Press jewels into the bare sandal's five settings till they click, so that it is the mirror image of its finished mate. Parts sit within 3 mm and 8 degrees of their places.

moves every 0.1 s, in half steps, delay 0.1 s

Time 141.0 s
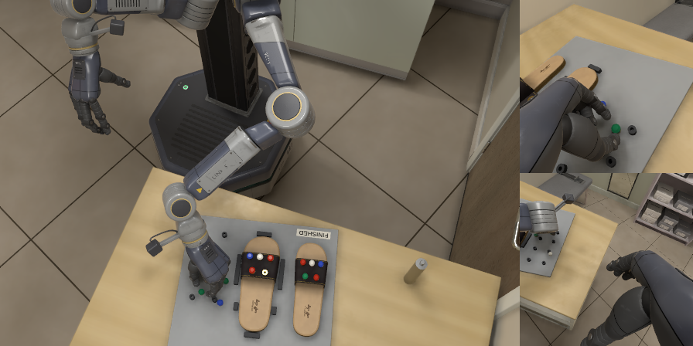C565 R416779417534594496466508407096t515488623i521606624m504606625r487607622l472604602e458771479 L458842331478594474423500564011t515472624i515434626m506457574r490460566l478461559e509771405

L496510500
L497504501
hold
hold
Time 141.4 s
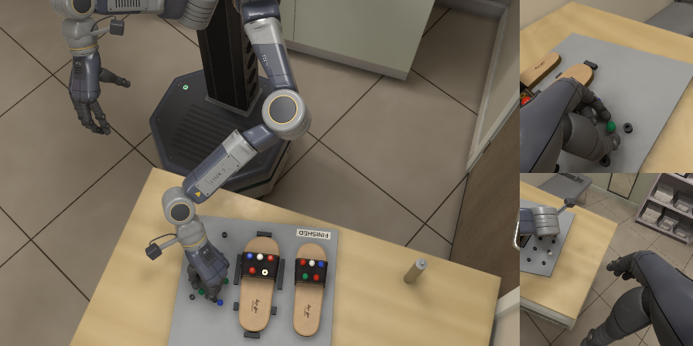C565 R416779417534594496466508407096t515488623i521606624m504606625r487607622l472604602e458771479 L457845330478594474423500564011t515472624i515434626m506457574r490460566l478461559e508772405

hold
Lt500495500i501507500
hold
Li501507500
Lt500496500i501507500
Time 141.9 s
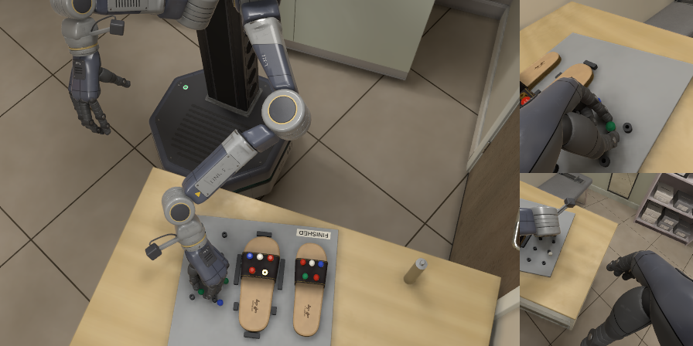C565 R416779417534594496466508407096t515488623i521606624m504606625r487607622l472604602e458771479 L457845330478594474423500564005t515468624i516440626m506457574r490460566l478461559e508772405

Lt500498500i500504499
Lt500493498i501509497m500500499r500500498l501500499
Lt501487495i502513494m500500497r500500497l501500497
Lt501485495i502514495
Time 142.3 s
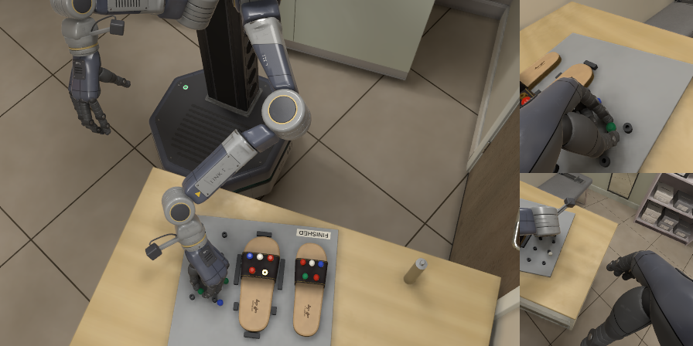C565 R416779417534594496466508407096t515488623i521606624m504606625r487607622l472604602e458771479 L457845330478594474423500564003t515468625i516442626m506457573r490460565l479461559e508772405

L503490503t501484495i502514495m500500497r500500497l501500497
L509476504m500500497r500500497
L524464506m500500497l500500498
L541456512m500500497r500500497l500500498e545470507
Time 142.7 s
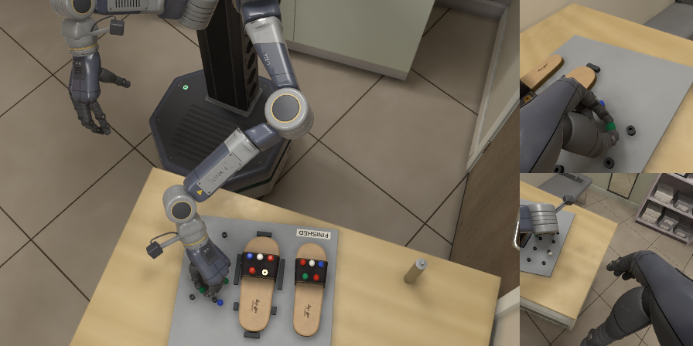C565 R415779417534594496466508407096t515488623i521606624m504606625r487607622l472604602e458771479 L460840331478594474423500564002t515466624i516442626m506456569r490460561l479460555e512770406

L561452516e563466515
L580452518t502485495m500500497r500499497l500499498e576470525
L588456520e581470534
L591462521e579474540
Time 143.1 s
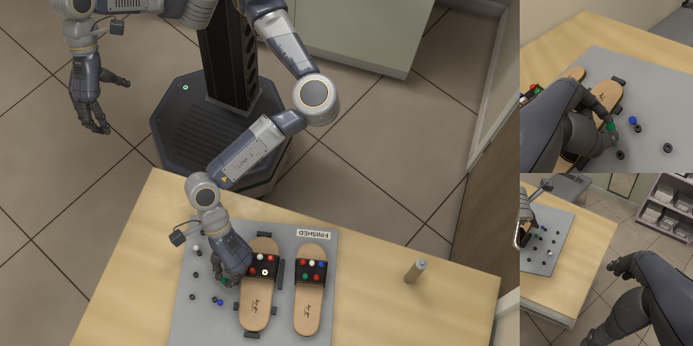C565 R416779417534594496466508406096t515488623i521606624m504606625r487607622l472604602e458770480 L477830334478594473423500564002t515466624i516442626m507456566r490460558l478460553e528762411

L585476521m500499497r500499499l500499498e570478540
L575490518
L555502514
L532512508r499499499
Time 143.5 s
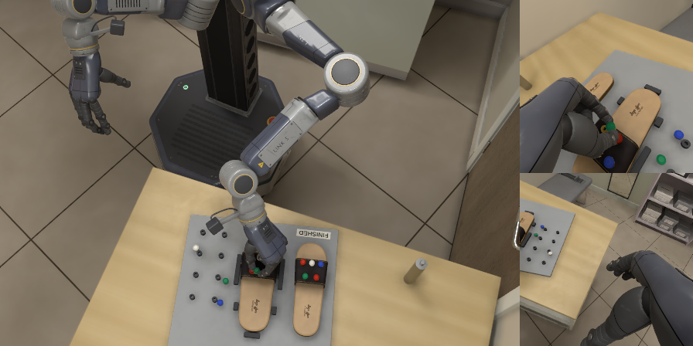C565 R416779417534594496465508407096t515488623i521606624m504606625r487607622l472604602e458771479 L492828338478594474423500564003t515466624i516442626m507455563r490459557l478459551e539760418

L513516506
hold
hold
hold
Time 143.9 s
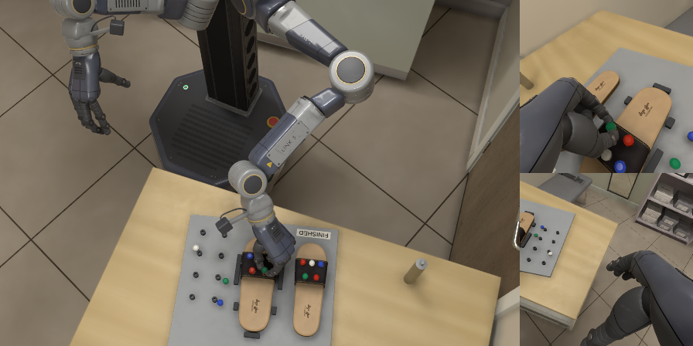C565 R415779417534594496466508407096t515488623i521606624m504606625r487607622l472604602e458771479 L495830338478594474423500564003t515466624i516442626m507455563r490458556l478459551e542761420

L499502502
L499506502
L499508502
L499508502
L499506502
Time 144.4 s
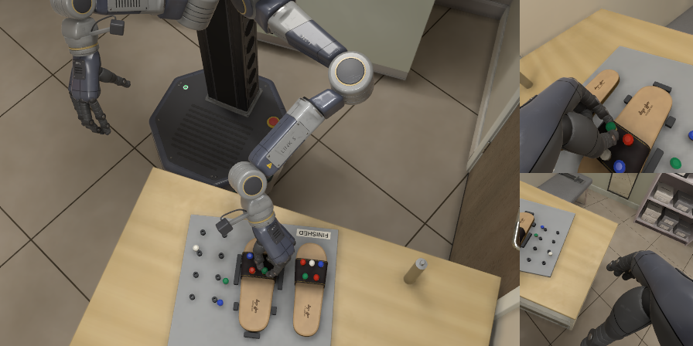C565 R416779417534594496466508407096t515488623i521606624m504606625r487607622l472604602e458771479 L495832338478594474423500564003t515466624i516442626m507455563r490458556l478459551e541762420

L499504502
L498502504
hold
hold
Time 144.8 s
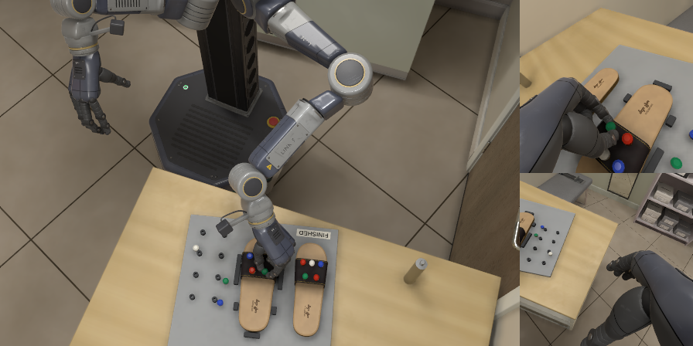C565 R416779417534594496466508406096t515488623i521606624m504606625r487607622l472604602e458771479 L495833338478594474423500564002t515466624i516442626m507455563r490458556l478459551e541763420

L499500502
Lt501489497i502512496r500499499
Lt500496499i500504499r500499500
L499498502t500501500i500499500r500501500
Lt500502500i500498500r500501500
Lt500503500i500497500
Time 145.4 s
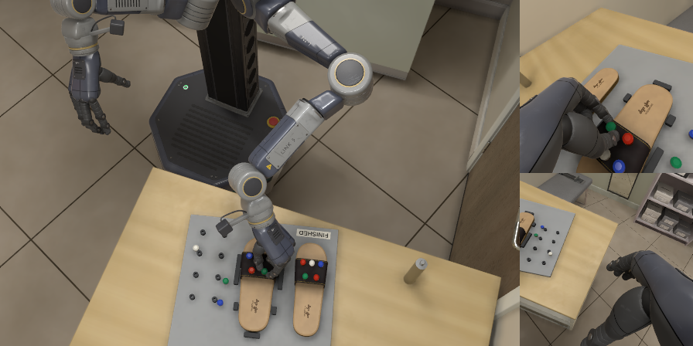C565 R416779417534594496466508407096t515488623i521606624m504606625r487607622l472604602e458771479 L495833338478594474423500564005t515468624i516440626m507455563r490458556l478459551e541763420

Lt500504500i499496500
Lt500504500i499494500m500499503r500501502l500501504
Lt500502500m500501504r500501506l500501503
Li500498500m500501508r500501505l501502506
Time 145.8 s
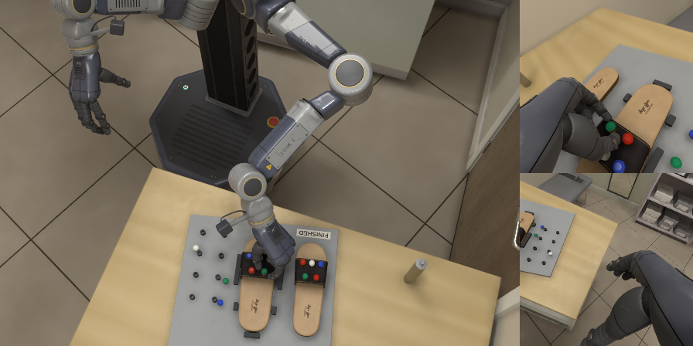C565 R416779417534594496466508407096t515488623i521606624m504606625r487607622l472604602e458771479 L495833338478594474423500564012t515472624i515435626m507455565r490459559l478460553e541763420

Ll501500503
Lm500499504r500500502l500500503
L499496502m500500502r500500502l500500502
L499492502m499500502r500500502
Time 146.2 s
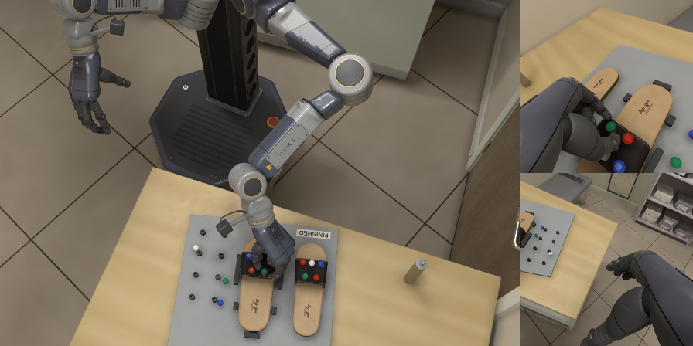C565 R416779417534594496466508407096t515488623i521606624m504606625r487607622l472604602e458771479 L495833338478594474423500564012t515472624i515434626m507456571r490460562l478460557e541763420

L498482505r500500502e502486501
L496472509m500500502r500500502l501500501e504478502
L492470514495508491500r500500502
L486474516491516485500
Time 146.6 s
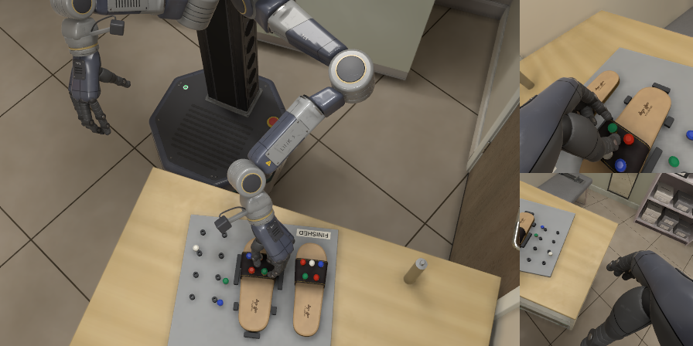C565 R416779417534594496466508406096t515488623i521606624m504606625r487607622l472604602e458771479 L494829339479594473424501565012t515472624i515434626m506456573r490460565l479461559e542760420

L486478516489520480500l500500501
L486486516487524479500
L487488514487524479500
L489490515488524477500e500482500
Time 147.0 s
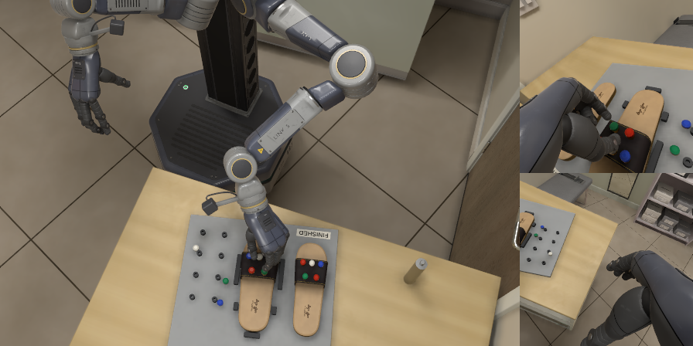C565 R416779417534594496466508407096t515488623i521606624m504606625r487607622l472604602e458771479 L492825342489594467439520577012t515472624i515435626m507456574r490460566l479461560e542756421

L489492515486524476500e500486500
L489492515486524478500e496488498
L489492515487522479500e498488499
L489492515487524479500
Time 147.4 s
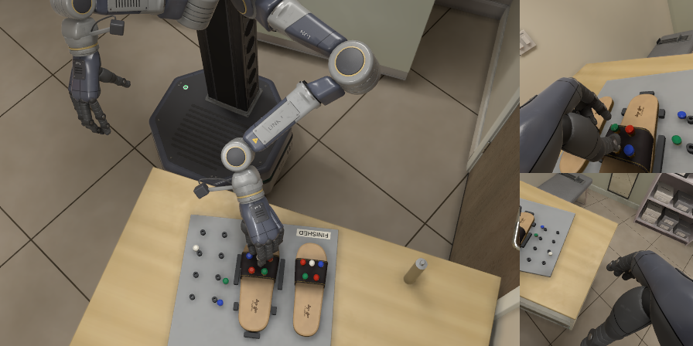C565 R416779417534594496466508406096t515488623i521606624m504606625r487607622l472604602e458771479 L490823344498592460456535583012t515472624i515435626m507456574r490460566l479461560e542753421

L488494517487524479500
L488492517487522479500
L486494518487522479500
L487494518489520480500
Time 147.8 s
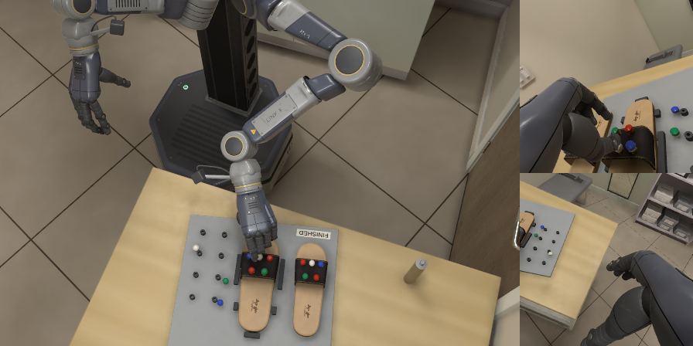C565 R416779417534594496466508407096t515488623i521606624m504606625r487607622l472604602e458771479 L488822347505587451478548585012t515472624i515435626m507456574r490460566l479461560e543752421

L492494514494512489500e495492498
hold
hold
hold
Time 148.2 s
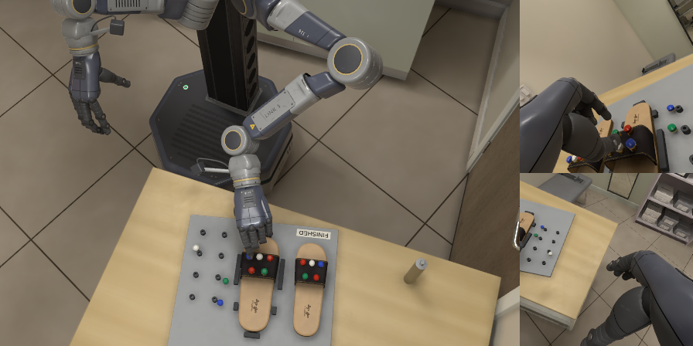C565 R416779417534594496466508407096t515488623i521606624m504606625r487607622l472604602e458771479 L486821349507585448489553584012t515472624i515435626m507456574r490460566l479461560e542750421

Lt504498500i500496500m500500501
Lt527487498i499479500m499498517r500501505l500501501
Lt546468485i502451492m497473545r498491535l499500516
Lt545451469i507435477m495422544r494449554l492479540
Lt521443457i509447473m495395508r493405531l483435536
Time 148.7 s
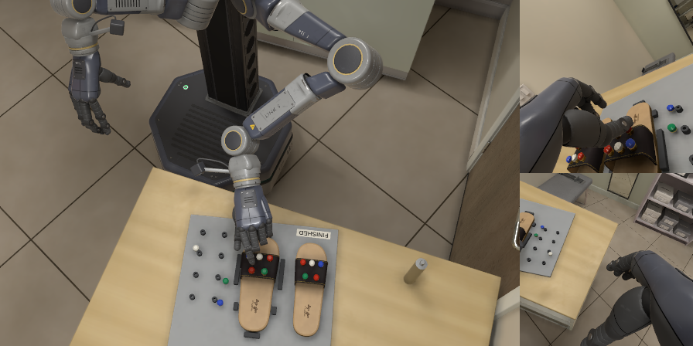C565 R416779417534594496466508406096t515488623i521606624m504606625r487607622l472604602e458771479 L486821349507585448488553584015t553453618i515399623m504445609r490459589l478462570e542750421

Lt496453463i509473481m501420483r493411500l481420509
Lt487471476i506489490r499449482l486443489
Lt492490491i502500501m503493494l496479487
Lt497505504i494522518m500521514r501505504l499499498
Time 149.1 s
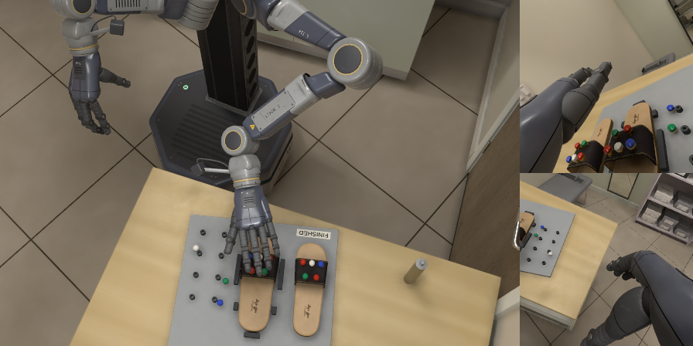C565 R416779417534594496466508407096t515488623i521606624m504606625r487607622l472604602e458771479 L486821349507585448488553584028t558397573i526358599m504349604r482362604l459382591e542750421

Lt495521513i491555529m500568519r503545516l502518510
Lt485535514i492580522m501598487r506587496l512559508
Lt472544504i498569507m502580458r507585459l518574479
Lt470539494m502538457r504549447l514555459
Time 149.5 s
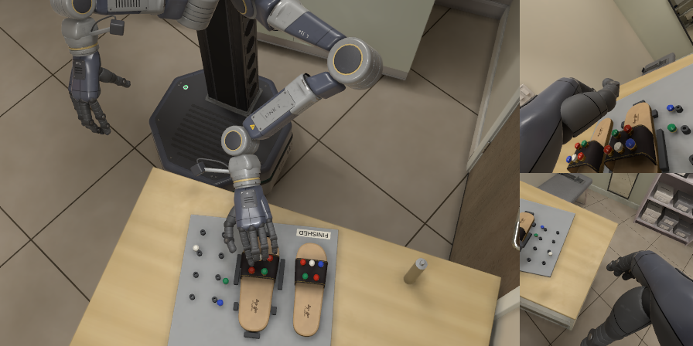C565 R416779417534594496466508407096t515488623i521606624m504606625r487607622l472604602e458771479 L486821349507585448488553584000t548423588i516424629m505437612r488432614l467424603e542750421

Lt479525494i501514497m501509479l509520463
Lt490511497i500503499m501502493
Lt497502497i500503499m500500494r500500497l501500495
L499504502t498502499
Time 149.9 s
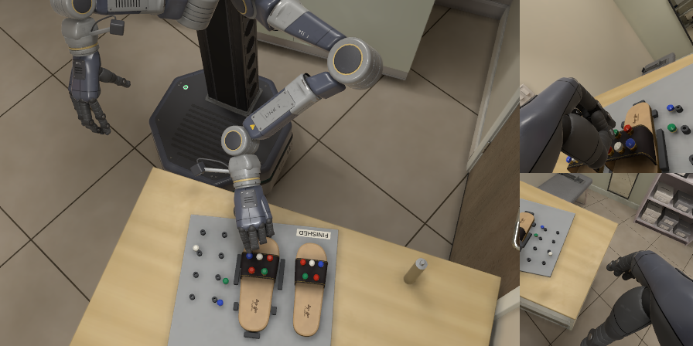C565 R416779417534594496466508407096t515488623i521606624m504606625r487607622l472604602e458771479 L486821349507585448488553584000t523455582i517451625m506457577r490460567l477462561e542750421

L499516502t499501498
L499524502
L499526502t499500499
L499528502e491520491
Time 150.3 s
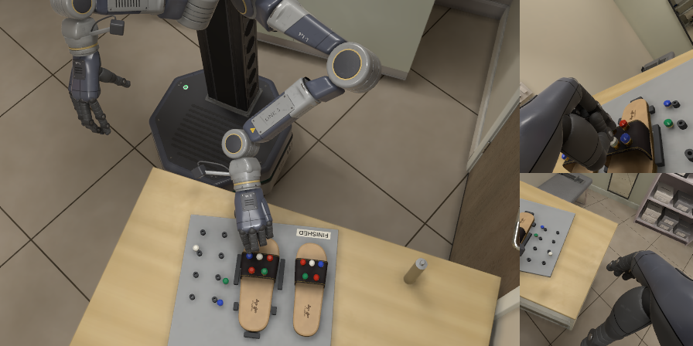C565 R416779417534594496466508407096t515488623i521606624m504606625r487607622l472604602e458771479 L486825349507585448488553584000t522456581i518453624m506456574r490460566l478462560e542753420

L498528504
L499528506
L500528509
L502532510
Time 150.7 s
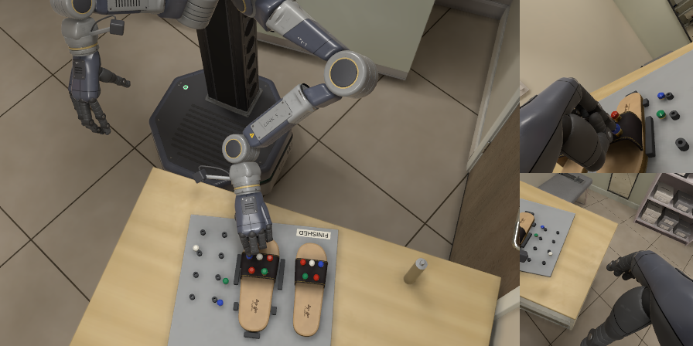C565 R415779417534594496466508406096t515488623i521606624m504606625r487607622l472604602e458770480 L486831349507584447488554583000t521456581i517451625m506456574r490460566l478462560e541759419

L504542511e507548510
L507552510e509554513
L507560508
L509562504i501510497
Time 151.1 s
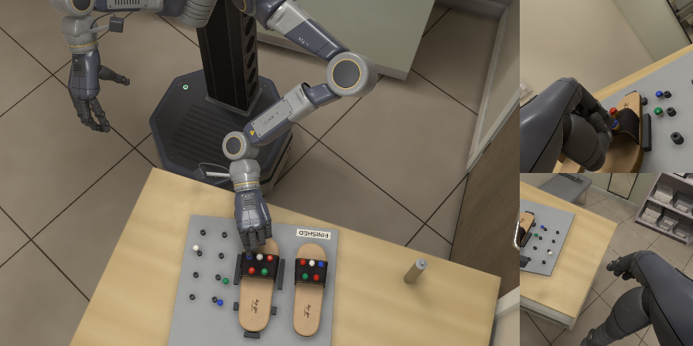C565 R415779418534594495465508406096t515488623i521606624m504606625r487607622l472604602e458771479 L486832351507583444489556582000t521456581i516443627m506456574r490460566l478462560e543764421

L508560501
L510558498i502515496
Li503517495
Li503518495
L509550495i503520494
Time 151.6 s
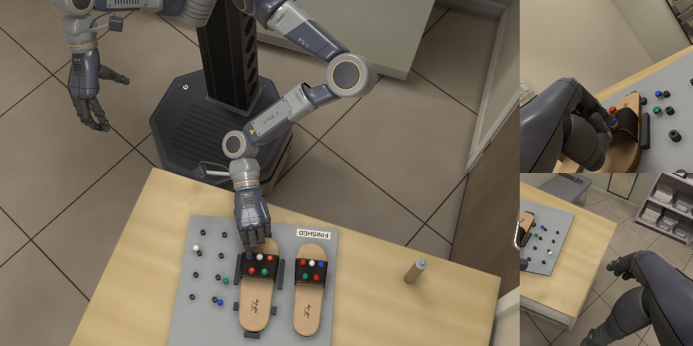C565 R415779418534594495466508406096t515488623i521606624m504606625r487607622l472604602e458771479 L485833352507582442489558581000t521456581i515440627m506456574r490460566l478462560e543766422

L507534490i503521493
L507514485i504522493
L504496486i503518494e496472494
L502484481i503515494
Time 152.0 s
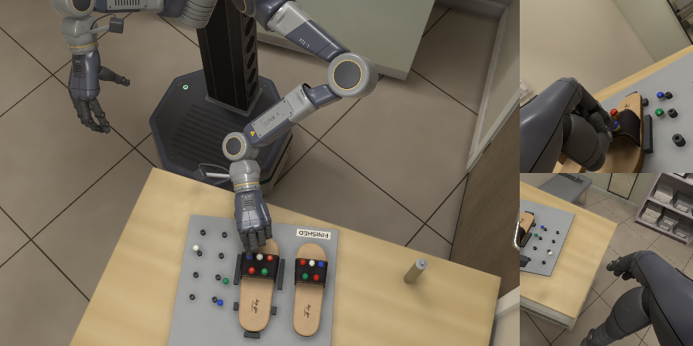C565 R415779417534594496466508406096t515488623i521606624m504606625r487607622l472604602e458771479 L486831349507583445488555583000t521456581i518452625m506456574r490460566l478462560e543762421

L502478470i502513494
L504480467i502511494
L503490469i500501500
L502498477i499494503
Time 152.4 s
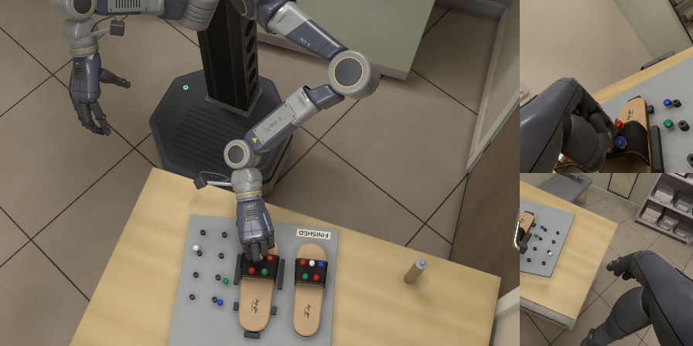C565 R416779416534594496466508407096t515488623i521606624m504606625r487607622l472604602e458771479 L487828343507585448488553584000t521457581i519463620m506456574r490460566l478462560e542759421

Li499493503
L500500500i499493503
Li499496502
Li499496502
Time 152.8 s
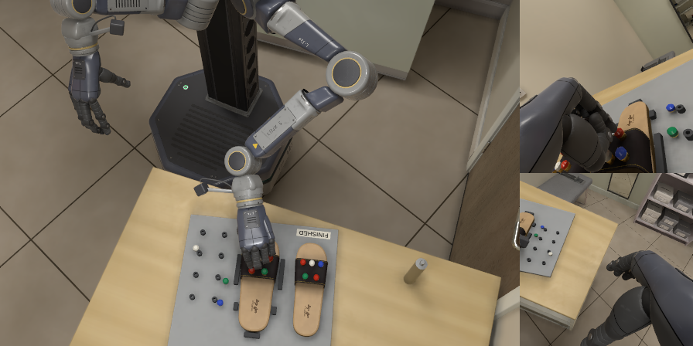C565 R416779417534594496466508406096t515488623i521606624m504606625r487607622l472604602e458771479 L487828340507585448488553584000t521456581i518455624m506456574r490460566l478462560e542760420

L500504504
L499514506
L501520507e496516498
L501524507i500501500e496516498
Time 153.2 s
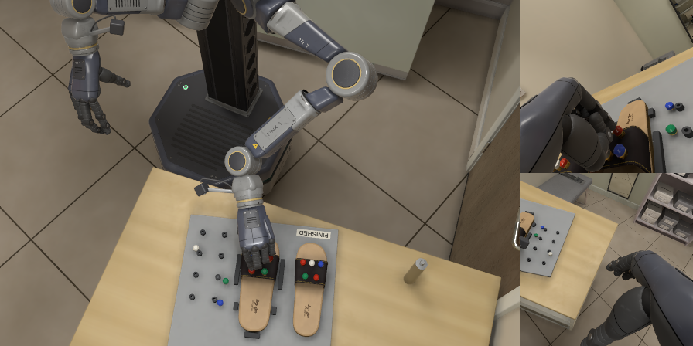C565 R416779417534594496466508407096t515488623i521606624m504606625r487607622l472604602e458771479 L487830341507585448488553584000t521456581i517452624m506456574r490460566l478462560e542761420

L502530510e495518498
L504540511i500502499
L506548507
L507556508
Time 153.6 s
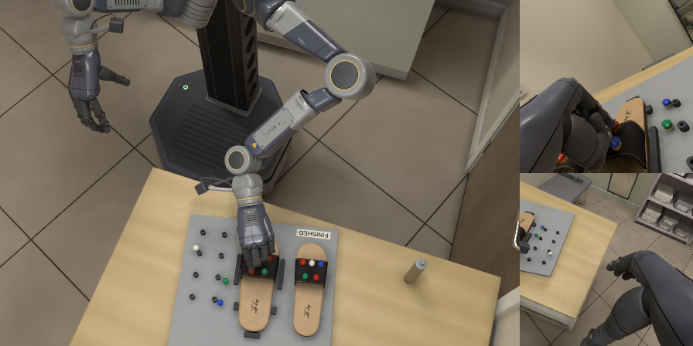C565 R415779418534594496466508406096t515488623i521606624m504606625r487607622l472604602e458771479 L487832342507583445489555582000t521456581i516447626m506456574r490460566l478462560e541764420

L507560508
L509558504
L510548498
L504530491i502513496e491496491
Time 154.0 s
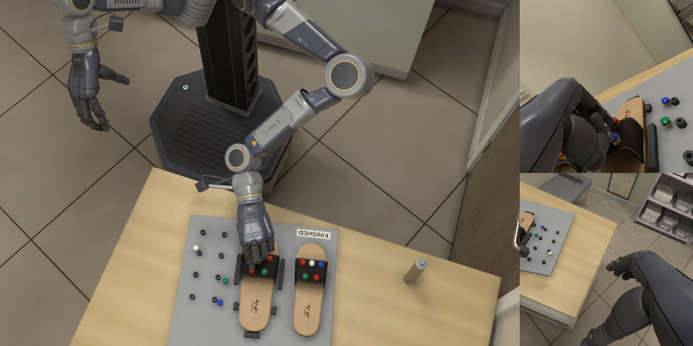C565 R415779418534594495466508406096t515488623i521606624m504606625r487607622l472604602e458771479 L487832344507582443489557581000t521456581i516443627m506456574r490460566l478462560e542765421

L502512486i502514496e494486493
L502492486i502512496e497480497
L506482501i502510497e504474502
L515478524i502509496e519476515
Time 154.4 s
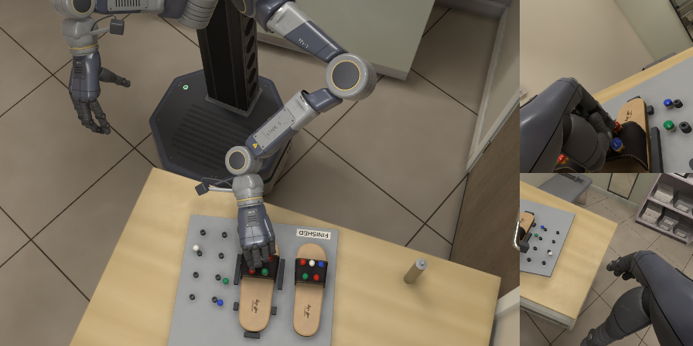C565 R416779416534594496466508406096t515488623i521606624m504606625r487607622l472604602e458771479 L488831341507584447488554584000t521456581i517452625m506456574r490460566l478462560e542762420

R499496508 L520480539i500501500e527484523
L519490537i499495502e520490518
L513500525i499493503
Li499495502
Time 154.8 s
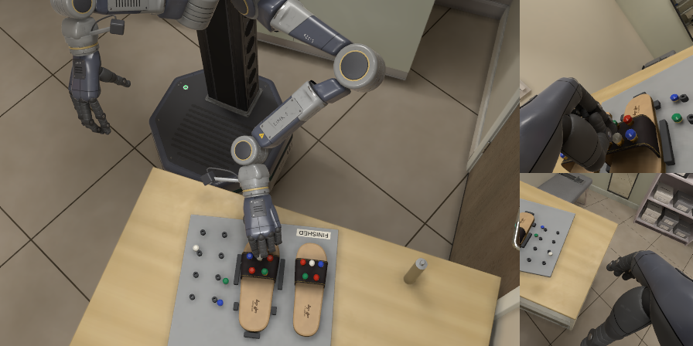C565 R416779417534594496466508406096t515488623i521606624m504606625r487607622l472604602e458771479 L492828347507585448488553584000t521456581i518457623m506456574r490460566l478462560e546758424

L501500503
hold
hold
L498508504
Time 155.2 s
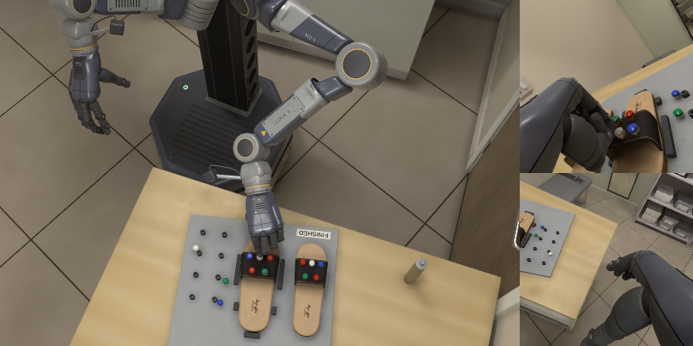C565 R416779417534594496465508407096t515488623i521606624m504606625r487607622l472604602e458771479 L492828348507585448488553584000t521456581i517452625m506456574r490460566l478462560e547758425

L498518504
L499524506
L500526509
L502534510e498520499
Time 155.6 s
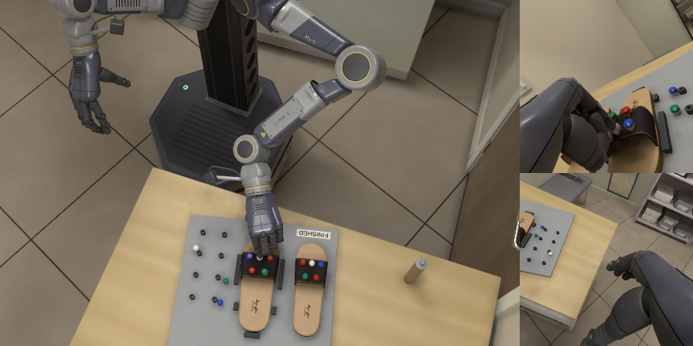C565 R416779417534594496466508406096t515488623i521606624m504606625r487607622l472604602e458771479 L492831349507584447488554584000t521456581i517450625m506456574r490460566l478462560e547762425

L505542509i501504499e493524497
L505552509e495526498
L507558508i501506498
L509556504
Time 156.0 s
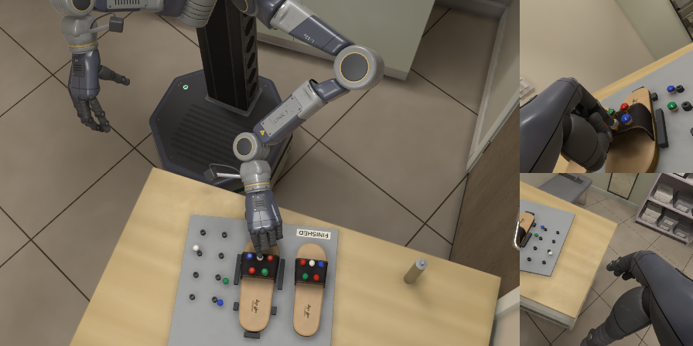C565 R415779418534594495466508406096t515488623i521606624m504606625r487607622l472604602e458771479 L492832351507583444489556582000t521456581i516443627m506456574r490460566l478462560e547763425

L510552498i501512497
L507538494i501514496
L503520488i502515496
L503500484i503517495
